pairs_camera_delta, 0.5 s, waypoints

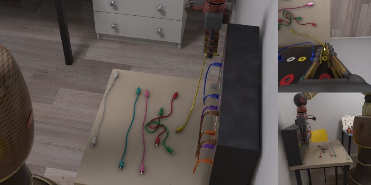R 237 -139 1419, 4 69 72, 18 -72 67, 12. Camera 1878, -1 -69 -73

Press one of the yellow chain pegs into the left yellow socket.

position x=+5 y=+1 z=-1 grip=-12
